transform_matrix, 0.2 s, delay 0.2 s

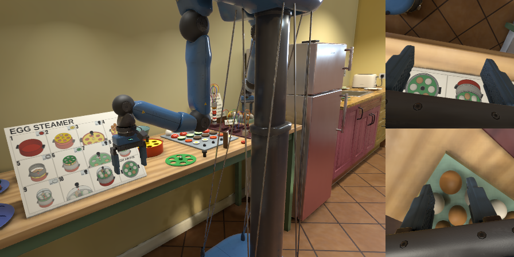R 487 -614 89, 0 0 -100, 69 73 0, 46. L 118 518 104, 0 0 -100, 0 100 0, 94. Base. Camera -668 847 446, 76 -60 -25, -63 -77 -5
right matrix: -0.726 0.688 0.005 0.487 0.688 0.726 -0.005 -0.614 -0.007 0.000 -1.000 0.089; gripper: 0.046
left matrix: -1.000 0.001 0.004 0.118 0.001 1.000 0.000 0.518 -0.004 0.000 -1.000 0.104; gripper: 0.094
base: 0.000 0.000 0.000

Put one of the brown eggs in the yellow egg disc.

right matrix: -0.726 0.688 0.001 0.490 0.688 0.726 0.001 -0.619 0.000 0.002 -1.000 0.084
left matrix: -1.000 0.001 0.000 0.121 0.001 1.000 0.006 0.513 0.000 0.006 -1.000 0.107
base: 0.002 -0.003 -0.001
